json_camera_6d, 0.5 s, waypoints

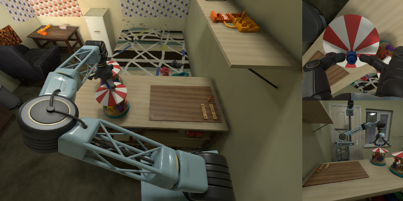R -288 -97 884, -2 60 80, -68 -60 43, 37, tips 0 -32 158, 30 122 160, 0 29 160, -30 122 159. Camera 898, 0 -61 -79
{"arm": {"position": [-0.288, -0.097, 0.884], "rotation": [-0.734, 0.533, -0.420, -0.678, -0.598, 0.427], "gripper": 0.037, "thumb": [0.000, -0.032, 0.158], "index": [0.030, 0.122, 0.160], "middle": [0.000, 0.029, 0.160], "ring": [-0.030, 0.122, 0.159]}}

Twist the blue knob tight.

{"arm": {"position": [-0.289, -0.095, 0.882], "rotation": [0.045, 0.790, -0.612, -0.999, 0.023, -0.044], "gripper": 0.037, "thumb": [0.000, -0.031, 0.158], "index": [0.030, 0.126, 0.156], "middle": [0.000, 0.029, 0.160], "ring": [-0.030, 0.126, 0.156]}}
